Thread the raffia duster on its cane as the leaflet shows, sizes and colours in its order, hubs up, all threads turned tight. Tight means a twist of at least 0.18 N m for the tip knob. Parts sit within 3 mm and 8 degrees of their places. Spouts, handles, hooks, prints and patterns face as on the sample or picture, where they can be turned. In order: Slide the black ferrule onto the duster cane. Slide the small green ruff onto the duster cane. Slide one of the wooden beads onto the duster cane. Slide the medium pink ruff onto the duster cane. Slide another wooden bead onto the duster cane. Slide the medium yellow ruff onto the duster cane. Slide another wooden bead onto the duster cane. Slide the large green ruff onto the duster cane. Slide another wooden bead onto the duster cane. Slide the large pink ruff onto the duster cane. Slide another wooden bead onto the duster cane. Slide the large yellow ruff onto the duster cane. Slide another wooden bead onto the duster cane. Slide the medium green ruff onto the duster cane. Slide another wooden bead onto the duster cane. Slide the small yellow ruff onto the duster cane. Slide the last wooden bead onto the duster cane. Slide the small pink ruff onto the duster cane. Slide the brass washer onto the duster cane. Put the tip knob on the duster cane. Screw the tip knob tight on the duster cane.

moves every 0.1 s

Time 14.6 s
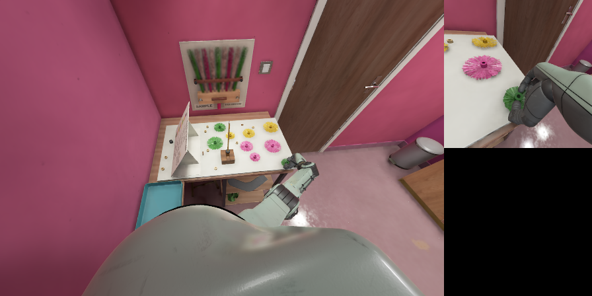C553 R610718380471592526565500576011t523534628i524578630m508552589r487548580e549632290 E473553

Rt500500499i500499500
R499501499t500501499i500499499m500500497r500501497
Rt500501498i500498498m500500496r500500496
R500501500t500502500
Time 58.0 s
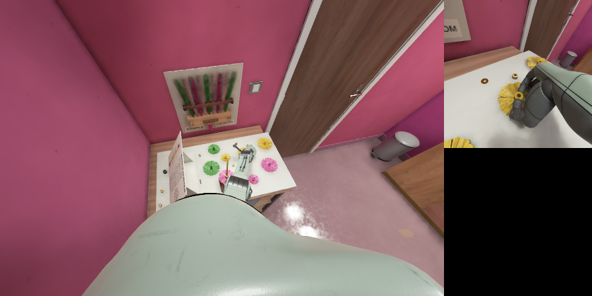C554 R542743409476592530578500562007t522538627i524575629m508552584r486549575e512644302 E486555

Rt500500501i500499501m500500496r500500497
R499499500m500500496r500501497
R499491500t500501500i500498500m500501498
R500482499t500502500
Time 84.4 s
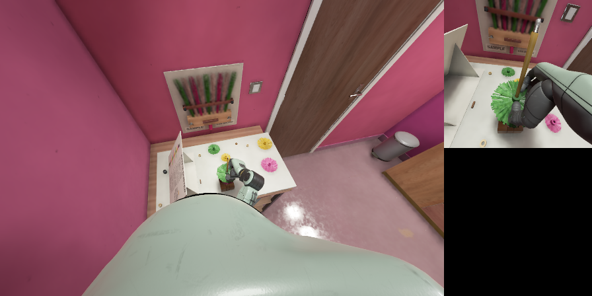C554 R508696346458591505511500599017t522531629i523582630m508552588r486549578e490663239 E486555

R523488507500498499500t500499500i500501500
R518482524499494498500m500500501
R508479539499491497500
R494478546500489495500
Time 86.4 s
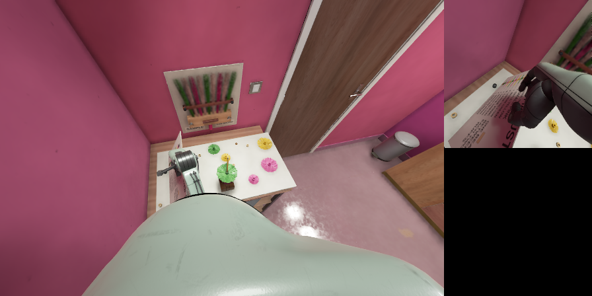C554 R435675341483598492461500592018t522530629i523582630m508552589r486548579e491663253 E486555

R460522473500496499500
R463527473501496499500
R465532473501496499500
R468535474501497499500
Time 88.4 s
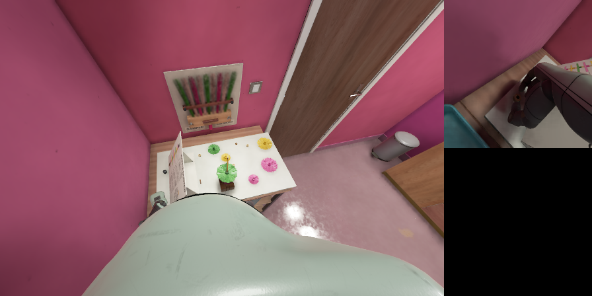C554 R400741312493600495451501587018t522530629i523582630m508552589r486548579e494663245 E486555

R499511506t500505500i500495500
R500510502501500500500t500508500i501492500
R501506500t500509500i501495500
Ri501495500
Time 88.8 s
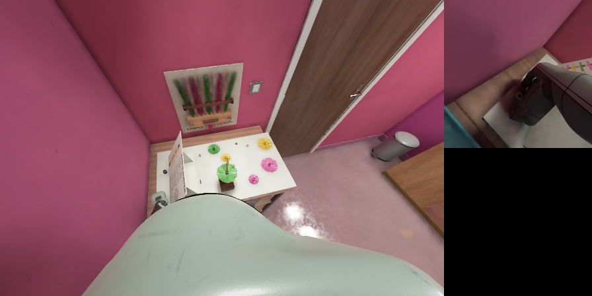C554 R400744313493600496451500587007t522538629i524576630m508552589r486548579e493663246 E486555

Rt500495500i500499500
R500501500t500496499i500497499m500500498r500501499
Rt500499498i500495498m500500496r500500496
Rt501504498i501494498
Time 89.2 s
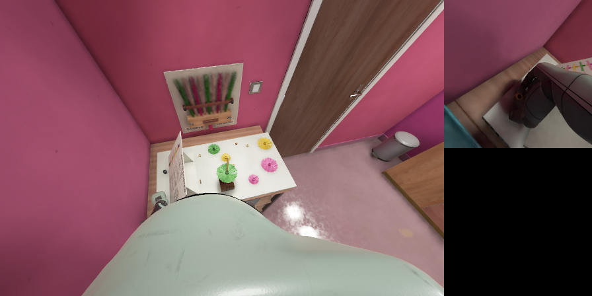C554 R400744313493600496451500587008t522535628i524573629m508552586r486548577e493663246 E486555

R500500500t501505499m500500496r500500496
R500498500i501495499m500500496r500500497
R501487501t500505499m500500496r500501497
R503474502m500500496r500501497
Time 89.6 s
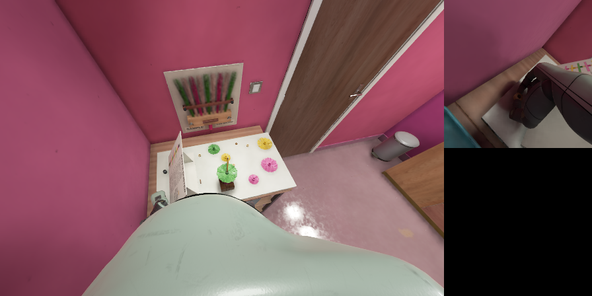C554 R401740313492600496451500587006t523537628i524572630m508552581r486549573e494663246 E486555

R508463505t500506498i501494498m500500496r500501497
R513457507t500505498m500500496r500501497
R518455510
R523455513499499500500m500501498r500501498
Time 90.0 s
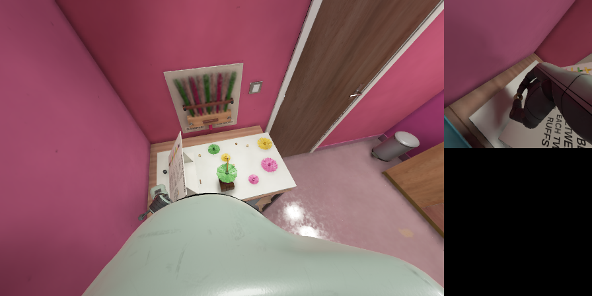C554 R406724316492600496451499587006t522537628i524572631m508552577r486550570e498663242 E486555

R525455514
R525455514m500502499r500501498
R525455514500499499500
R525455515
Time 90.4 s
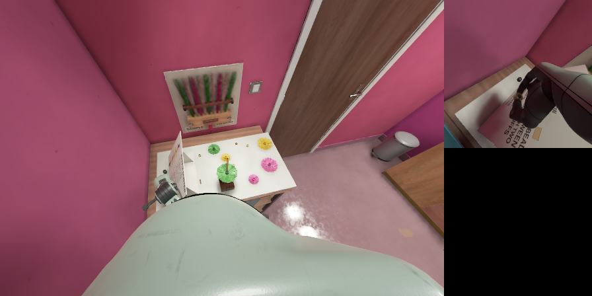C554 R419701322492600496449500586007t522537628i524572631m508554576r486551567e500663239 E486555

R526457515
R528457516500501499500
R531459516500503499500
R533462516500504499500
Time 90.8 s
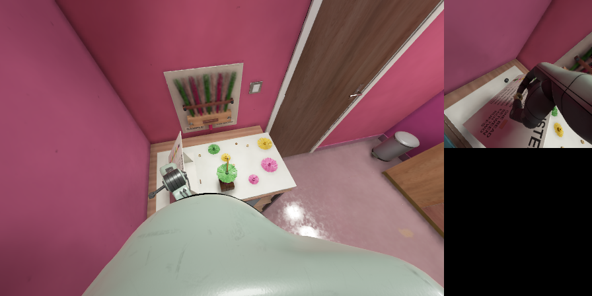C554 R432683329492600496452500588007t522537628i524572631m508554576r486551567e497663241 E486555

R536464517500505499500
R538466517500506499500
R540470517500507500500
R541473516499508499500
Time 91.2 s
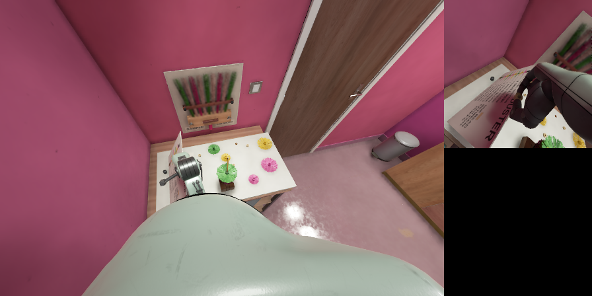C554 R449668336491600497460499592007t522537628i524572631m508554576r486551567e494663246 E486555

R541477514499509499500
R540480513500510499500
R540484511500510499500
R539486509500510499500
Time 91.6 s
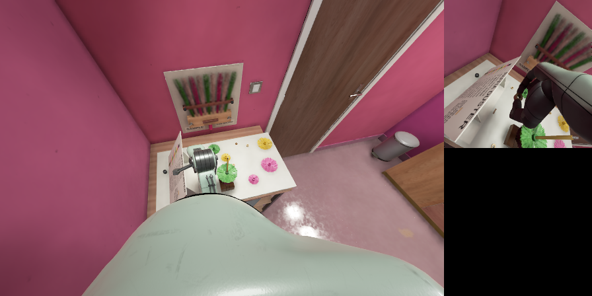C554 R466660340491600498474500597007t522537628i524572631m508554576r486551567e493663252 E486555

R538489508500510499500
R537492507500510499500
R536494506500510499500
R535494505500510499500
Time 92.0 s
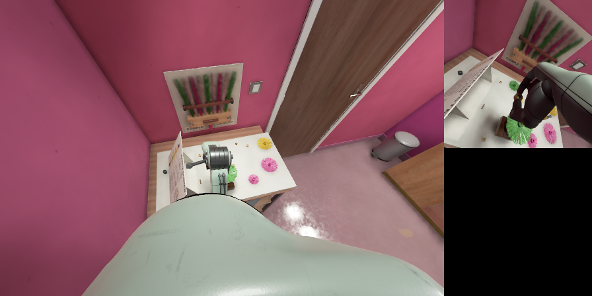C554 R481657343491600499487499599007t522537628i524572631m508554576r486551567e494663255 E486555

R534494505500510499500
R534495505499509499500
R534495505499509499500
R533495505500510499500
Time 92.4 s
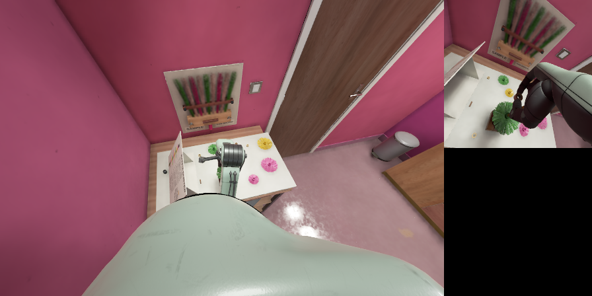C554 R498654345491600500503500600007t522537628i524572631m508554576r486551567e496662259 E486555

R530496504500509499500
R525496503500507499500
R514498501
R504500500500501500500
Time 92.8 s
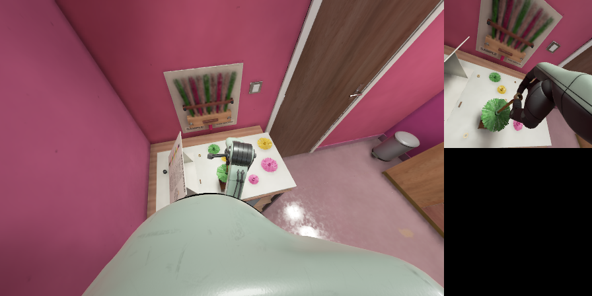C554 R506653346491600501511500599007t522537628i524572631m508554576r486551567e498662261 E486555

hold
hold
R499506501
R499512501
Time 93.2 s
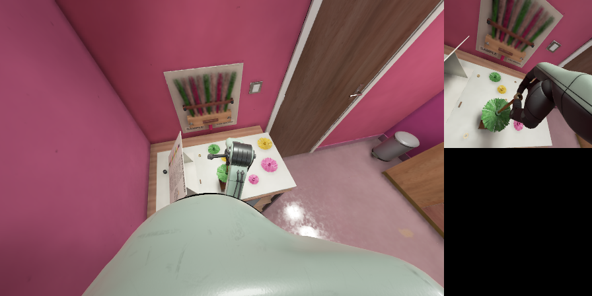C554 R506655346491600501511500599007t522537628i524572631m508554576r486551567e498662261 E486555

R500514500
R500513500501500501500
R500513500501500506500
R501514499501500510500
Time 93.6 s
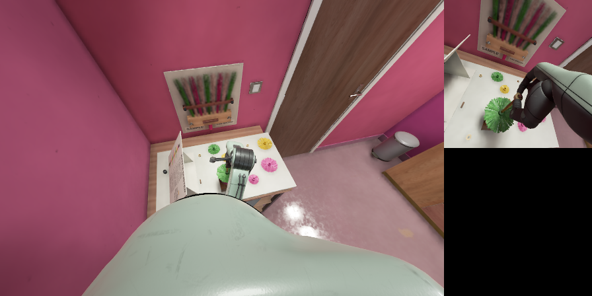C554 R506661346485599502511500599007t522537628i524572631m508554576r486551567e497663255 E486555

R502516500501500514500
R501519500502500517500t502505499i501493497
R501521500502501516500
R501525499502501514500
